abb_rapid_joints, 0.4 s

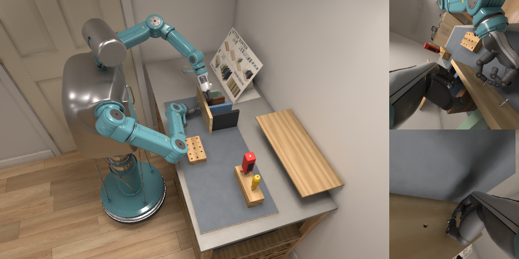R joints 58 18 -91 101 -4 -53 -53, 517 46 74, 99 10 -11, -14 70 -70, 0, tips 17 35 106, 19 55 108, 6 44 67. L joints 107 26 -116 86 118 -31 -53, 556 42 163, 31 0 -95, 2 100 0, 36, tips 15 -22 124, 21 -72 125, 4 -73 125. Torso joints 326. Base. Camera 198 -1000 1219, 16 61 -78, 97 -26 0
T_ROB_R: MoveAbsJ [58.4,18.3,-91.1,101.0,-3.5,-52.8,-53.2], vmax, fine, tool0;
T_ROB_R: g_MoveTo 0.0;
T_ROB_R: Set_thumb [17.4,34.9,105.7];
T_ROB_R: Set_index [19.0,54.6,107.6];
T_ROB_R: Set_middle [6.2,43.8,66.6];
T_ROB_L: MoveAbsJ [107.2,25.8,-116.4,85.9,118.5,-30.7,-52.7], vmax, fine, tool0;
T_ROB_L: g_MoveTo 35.8;
T_ROB_L: Set_thumb [14.8,-21.7,124.1];
T_ROB_L: Set_index [21.3,-72.4,125.3];
T_ROB_L: Set_middle [4.4,-72.7,125.5];
Set_torso [325.6];
Set_base [0.0,0.0,0.0];

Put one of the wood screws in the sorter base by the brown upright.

T_ROB_R: g_MoveTo 8.4;
T_ROB_R: Set_thumb [17.4,30.6,106.1];
T_ROB_R: Set_index [18.0,62.6,107.6];
T_ROB_R: Set_middle [6.2,44.3,72.1];
T_ROB_L: g_MoveTo 36.2;
T_ROB_L: Set_thumb [15.0,-21.8,124.1];
T_ROB_L: Set_index [21.3,-72.7,124.8];
Set_base [-0.1,0.0,0.0];
